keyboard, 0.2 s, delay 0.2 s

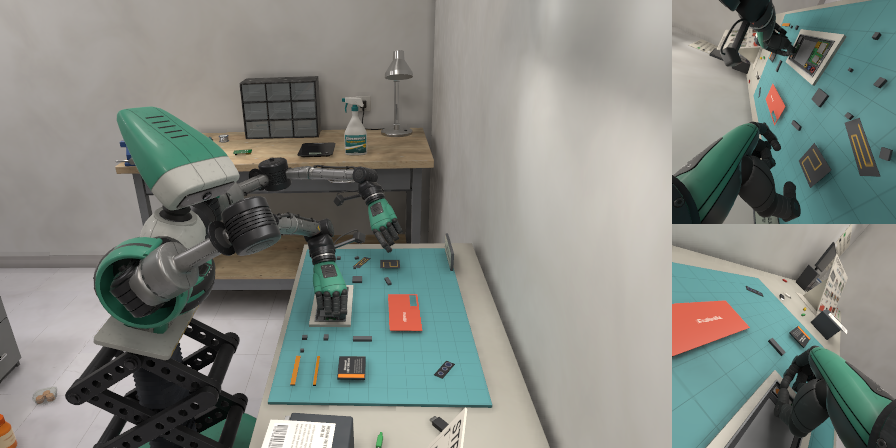R -23 731 1096, 3 99 -14, 23 -14 -96, 0, tips 17 38 107, 19 52 108, 7 43 74, -10 41 66, -21 39 60. L 130 682 1371, 44 90 -3, 7 0 100, 31, tips 16 -15 108, 16 -79 109, 6 -43 74, -10 -40 66, -21 -39 59. Base. Camera 752, -2 40 92, 100 4 0

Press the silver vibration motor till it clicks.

R> a1 f1 thumb 0 -1 0 index 0 -2 -2 ring 0 0 -2
